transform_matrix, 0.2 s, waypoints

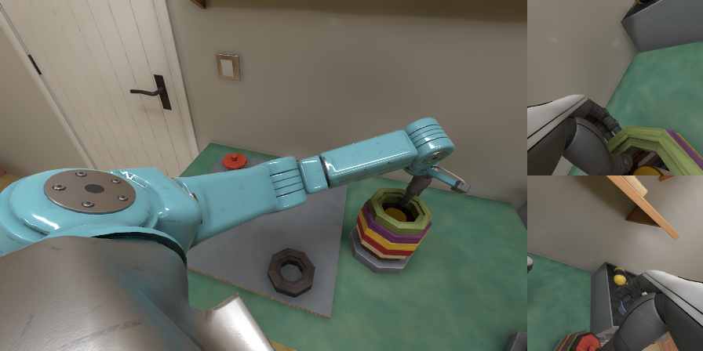R 540 -89 520, 0 0 -100, 100 0 0, 96, tips 15 -12 123, 21 106 124, 4 106 125. L 650 186 171, -7 0 -100, -99 -12 7, 26, tips 15 -26 124, 22 -66 125, 4 -67 125. Base. Camera 103 67 617, 45 60 -66, 80 -60 0
right matrix: 0.000 1.000 0.000 0.540 1.000 0.000 0.000 -0.089 0.000 0.000 -1.000 0.520; gripper: 0.096; thumb: 0.015 -0.012 0.123; index: 0.021 0.106 0.124; middle: 0.004 0.106 0.125
left matrix: 0.124 -0.990 -0.069 0.650 -0.992 -0.124 -0.001 0.186 -0.007 0.069 -0.998 0.171; gripper: 0.026; thumb: 0.015 -0.026 0.124; index: 0.022 -0.066 0.125; middle: 0.004 -0.067 0.125
base: 0.000 0.000 0.000

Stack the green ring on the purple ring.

left matrix: 0.123 -0.990 -0.070 0.644 -0.992 -0.123 -0.001 0.187 -0.007 0.069 -0.998 0.193; gripper: 0.043; thumb: 0.015 -0.018 0.124; index: 0.022 -0.076 0.125; middle: 0.004 -0.075 0.126
